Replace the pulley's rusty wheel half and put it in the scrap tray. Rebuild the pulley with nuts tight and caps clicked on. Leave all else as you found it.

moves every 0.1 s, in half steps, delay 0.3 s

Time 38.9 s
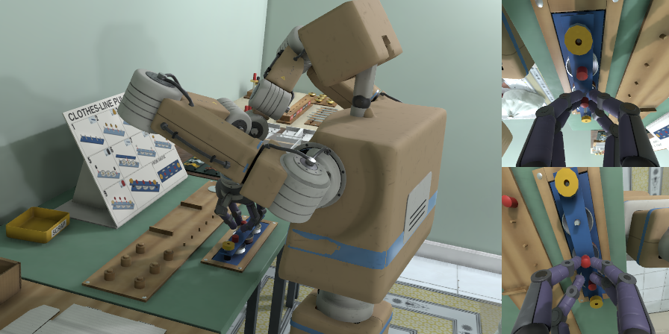C518 R507643577500600500584500446010t500487645i500513645e533546618 L504642570513591539406500533013t500516645i500486646e461560507

R440502579t500505498i500494498e504504521 L497500486470520513500
R441512577t500504498 L498502484470518515500
R448522565i500494498 L498504484471518516500
R470542539t500504499i500495498 L500506489479514513500
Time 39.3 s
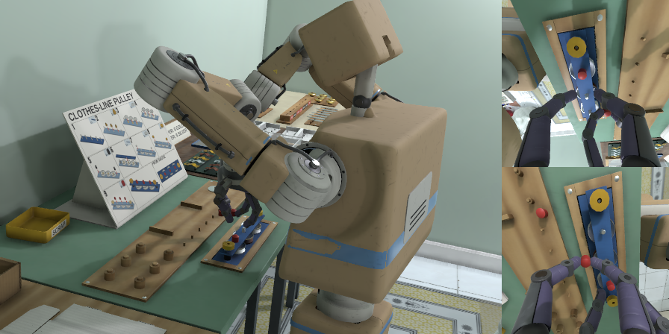C518 R499641588500600499584499445011t500486645i500514646e535545622 L504638567509598520410500544026t500522646i500479646e467551511

R488558517 L499510491488508508500
R501548503t500503499 L501508494494504504500
R503530499
R503514499 L503502499
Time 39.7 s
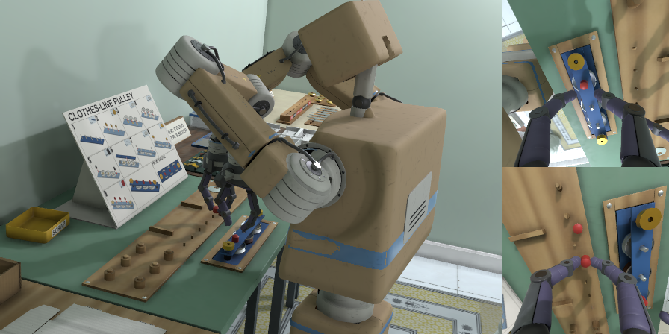C518 R489647600501600499584499445012t500486645i500514646e533550625 L503639563501600502416500554026t500522646i500479646e475546520

Ri500496499
hold
hold
Rt500501499i500498499
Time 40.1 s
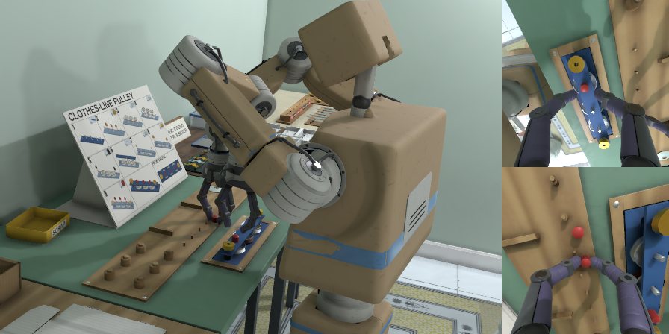C518 R489652600500600500584500445012t500486645i500514646e531554626 L503639563500600500416500555026t500522646i500479646e476546522

Rt500499500i500499500
Rt500498500i500502500
R503502499t500496500i500504500
R503490499
R501476498
R503454497t500498501
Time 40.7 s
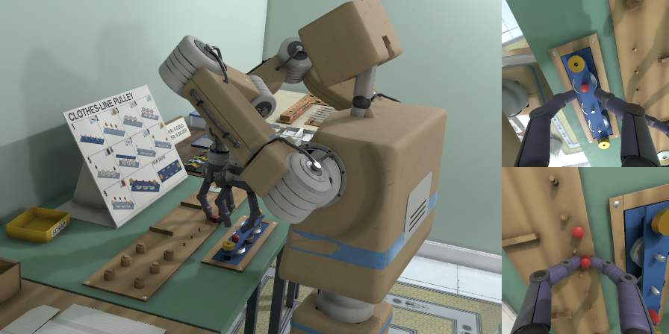C518 R489652600500600500584500445014t500485645i500515646e531554626 L503639563500600500416500555026t500522646i500479646e476546522

R504440495499498502500i500502501
R512446481494494504500
R522464464489492506500t500499500
R531484448481488509500e523484532
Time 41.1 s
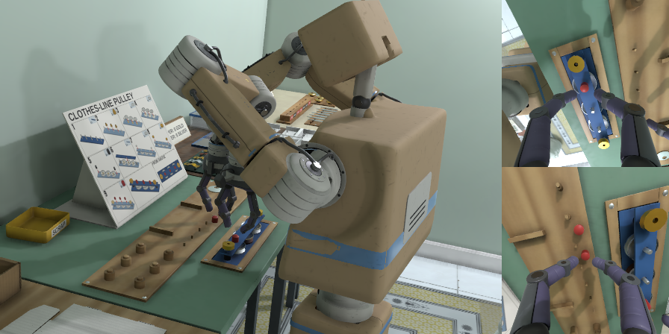C518 R489645600500600500584500446021t500481646i500518646e533551626 L503639563500600500416500555026t500522646i500479646e476546522

R538496436475484513500
R541502429472482514500
R542502427470482513500
R541504430471482512500
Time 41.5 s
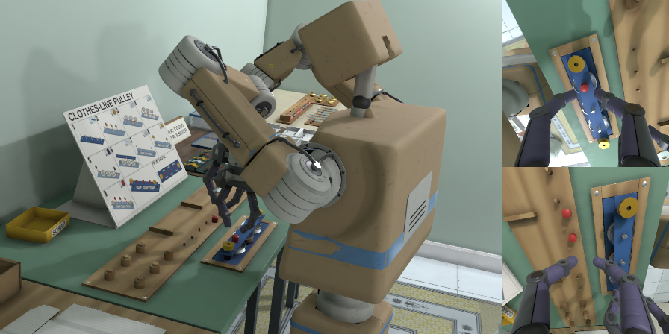C518 R494638591494599489588500452023t500480646i500519647e538545630 L503639563500600500416500555026t500522646i500479646e476546522

R537506438472484510500
R526508455480488507500
R516508472488494503500
R508506486
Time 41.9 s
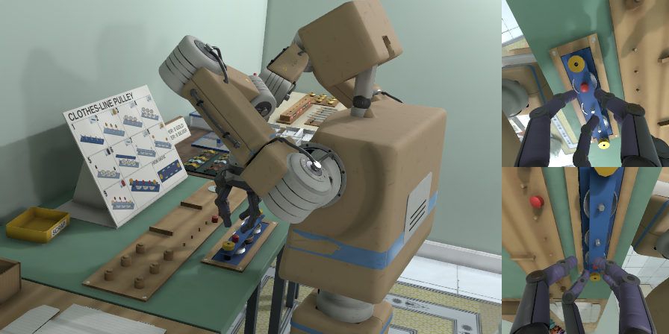C518 R503638575487594468593500464023t500480646i500520647e540548639 L503640563500600500416500555026t500522646i500479646e476546522

hold
R503502499500498500500
hold
hold
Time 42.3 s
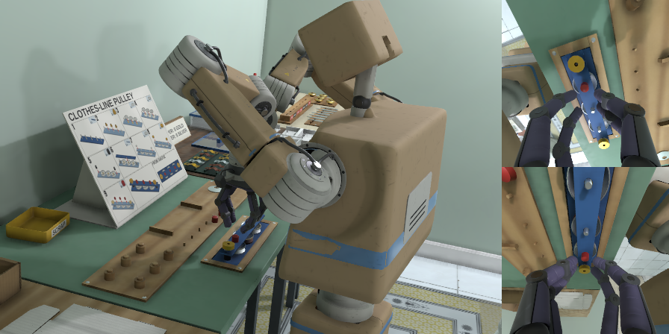C518 R505639570486591460595500468023t500480646i500520647e540552642 L503639563500600500416500555026t500522646i500479646e476546522

R500506500t500504500i500495500 L503508499
R501508498 L503516499
R503512499t500504500i500495500 L503526499
R503514499t500504500i500495500 L501532498
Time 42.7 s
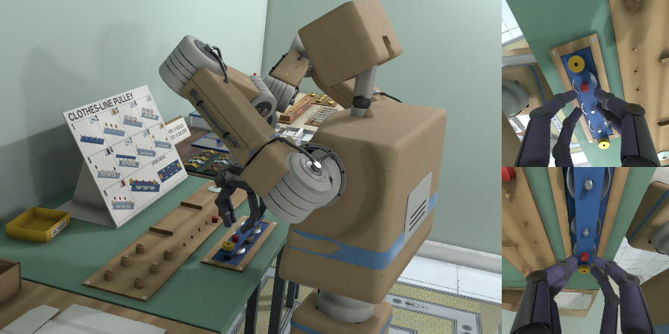C518 R505639570487591460595500469023t500480646i500519647e540552642 L503640563500600500416500555026t500522646i500479646e476546522

R503516499t500504500i500495500 L503528499
R500516500t500504500i500495500 L503520499
R502516501t500504500i500495500
R503516499t500504500i500495500e497502497
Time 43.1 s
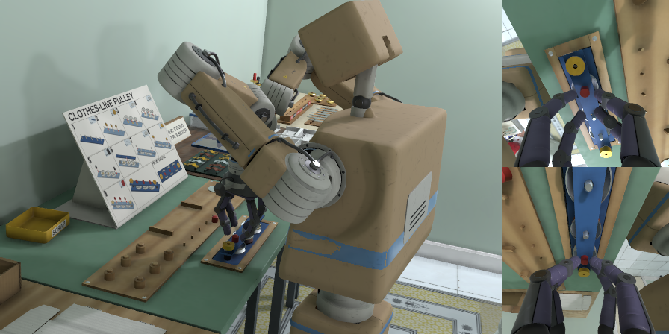C518 R505641570487591460595500469011t500485646i500513647e539553642 L503645563500600500416500555026t500522646i500479646e475550524

R503516499t500504500i500494500
R501516498t500504501
R501520498t500504500
R503522499t500503499i500494498
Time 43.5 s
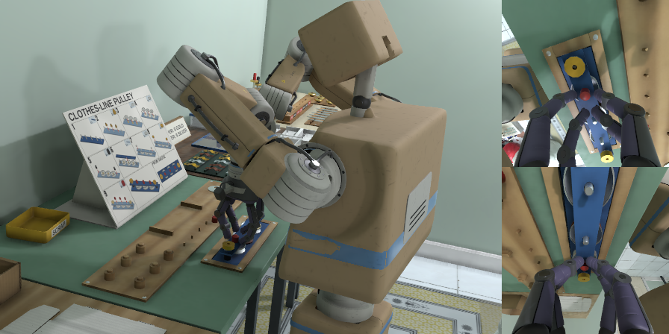C518 R505645570487591460595500469001t500490646i500508647e538555642 L503647563500600500416500555026t500522646i500479646e475551525

R502524501t500505497i500491496
R502528501t500505498
hold
hold
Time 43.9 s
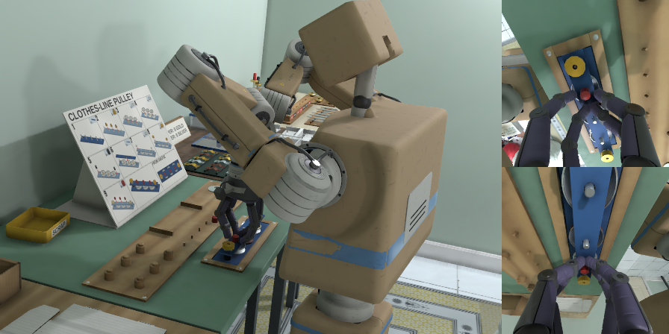C518 R505646570486590459595500469000t500492646i500506647e537556642 L503647563500600500416500555026t500522646i500479646e475551525

Lt500495500i500505500
L501502498
L499502497t500495500
Lt500495500i500499500
Lt500495500
